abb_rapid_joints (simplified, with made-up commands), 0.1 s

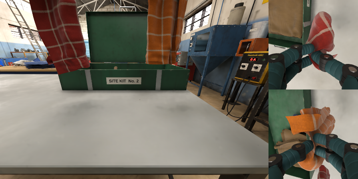R joints 140 59 -67 95 102 -104 -111, 516 -100 364, 31 1 -95, -95 0 -31, 0, tips 0 -7 143, 12 8 144, -12 8 145. L joints 137 78 -67 101 -76 105 -123, 510 225 362, 30 1 -95, -95 -1 -30, 0, tips 0 6 143, 12 -6 145, -12 -7 146. Torso joints 369. Base. Head 0 20. Camera 186 0 171, 94 0 -34, 0 -100 0
T_ROB_R: MoveAbsJ [140.3,59.4,-67.5,94.8,102.1,-104.0,-111.2], v10, fine, tool0;
T_ROB_R: g_MoveTo 0.0;
T_ROB_R: Set_thumb [0.0,-7.3,142.9];
T_ROB_R: Set_index [11.5,7.9,144.5];
T_ROB_R: Set_middle [-11.5,8.1,145.2];
T_ROB_L: MoveAbsJ [137.1,77.6,-67.0,100.7,-76.3,105.2,-122.8], v10, fine, tool0;
T_ROB_L: g_MoveTo 0.0;
T_ROB_L: Set_thumb [0.0,5.6,143.5];
T_ROB_L: Set_index [11.5,-6.3,145.4];
T_ROB_L: Set_middle [-11.5,-7.3,145.9];
Set_torso [368.6];
Set_base [0.0,0.0,0.0];
Set_head [-0.1,20.0];

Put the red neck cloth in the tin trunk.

T_ROB_R: MoveAbsJ [140.2,59.5,-67.5,94.8,102.0,-103.9,-111.3], v40, fine, tool0;
T_ROB_R: Set_thumb [0.0,-1.1,139.8];
T_ROB_R: Set_index [11.5,3.0,142.5];
T_ROB_R: Set_middle [-11.5,2.6,142.7];
T_ROB_L: MoveAbsJ [137.1,77.4,-67.0,100.4,-76.4,105.2,-122.9], v40, fine, tool0;
T_ROB_L: Set_thumb [0.0,-3.0,139.4];
T_ROB_L: Set_index [11.5,0.1,143.1];
T_ROB_L: Set_middle [-11.5,0.7,142.6];
Set_base [4.0,-4.9,0.0];
Set_head [-0.2,20.1];
